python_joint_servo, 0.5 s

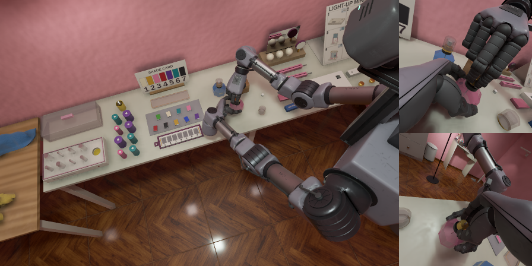R joints 44 -6 57 40 -108 -93, 569 -101 89, -3 10 -99, -31 95 11, 23, tips 15 26 125, 22 65 125, 5 64 126, -11 40 66, -27 38 60. L joints 40 -13 37 61 -64 -20, 570 -100 37, -41 -78 -47, -89 46 0, 61, tips 15 -8 124, 24 -85 125, 5 -84 125, -12 -42 56, -28 -39 51. Torso joints 443. Base. Camera 164 462 1148, 36 -26 -90, -72 -69 -9
right.servo_j([0.776, -0.097, 0.992, 0.700, -1.891, -1.620])
right.gripper.move(0.023)
right.move_thumb(0.015, 0.026, 0.125)
right.move_index(0.022, 0.065, 0.125)
right.move_middle(0.005, 0.064, 0.126)
right.move_ring(-0.011, 0.040, 0.066)
right.move_little(-0.027, 0.038, 0.060)
left.servo_j([0.696, -0.229, 0.648, 1.060, -1.109, -0.357])
left.gripper.move(0.061)
left.move_thumb(0.015, -0.008, 0.124)
left.move_index(0.024, -0.085, 0.125)
left.move_middle(0.005, -0.084, 0.125)
left.move_ring(-0.012, -0.042, 0.056)
left.move_little(-0.028, -0.039, 0.051)
torso.move(0.443)
base.move(0.000, 0.000, 0.000)

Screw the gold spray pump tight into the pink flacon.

right.servo_j([0.537, -0.108, 1.404, 0.627, -1.682, -1.146])
right.gripper.move(0.003)
right.move_thumb(0.017, 0.049, 0.118)
right.move_index(0.021, 0.056, 0.122)
right.move_middle(0.005, 0.054, 0.121)
right.move_ring(-0.011, 0.040, 0.061)
right.move_little(-0.027, 0.038, 0.056)
left.servo_j([0.700, -0.228, 0.641, 1.062, -1.109, -0.359])
left.gripper.move(0.046)
left.move_thumb(0.016, -0.031, 0.121)
left.move_index(0.023, -0.074, 0.125)
left.move_middle(0.005, -0.072, 0.123)
left.move_little(-0.027, -0.039, 0.052)
